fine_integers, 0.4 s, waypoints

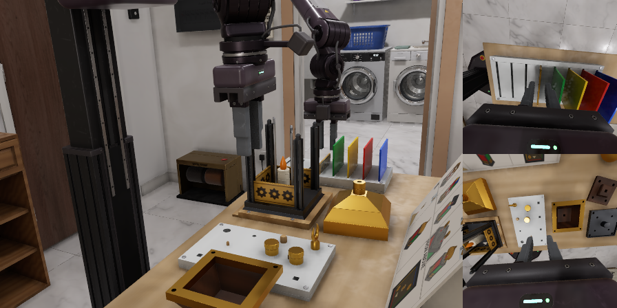R 492 -264 207, 0 0 -100, 0 -100 0, 28. L 466 250 60, 1 0 -100, 100 -1 1, 21. Base. Camera 758 -798 376, -47 83 -29, 88 47 -6
49170,-26437,20664,31414,-39,39,2767,46573,24975,6045,22291,22123,99,2079,0,0,0

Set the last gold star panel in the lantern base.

49160,-26440,20674,31412,-48,50,2767,46610,24815,2940,22292,22126,97,2079,-4,4,-1
